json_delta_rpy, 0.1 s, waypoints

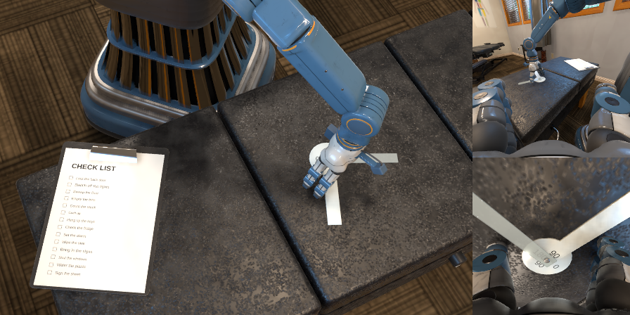R 534 -381 19, -7 2 -100, -41 -91 1, 115, tips 0 -72 116, 15 71 117, -15 70 117. L 446 55 222, -5 -100 -7, -100 4 3, 115, tips 0 72 116, 15 -71 117, -15 -71 117. Camera 511 -1006 1108, -14 46 -88, 94 33 2

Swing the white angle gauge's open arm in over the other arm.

{"right": {"position": {"x": 2.3, "y": -1.5, "z": 0.2}, "rotation": {"roll": 0.0, "pitch": 0.0, "yaw": -0.8}, "grip": 0.96, "thumb": {"thumb_x": 0.0, "thumb_y": 4.5, "thumb_z": 0.0}, "index": {"index_x": 0.0, "index_y": -5.0, "index_z": 0.0}, "middle": {"middle_x": 0.0, "middle_y": -5.0, "middle_z": 0.0}}, "left": {"position": {"x": -0.1, "y": -0.1, "z": 0.3}}}
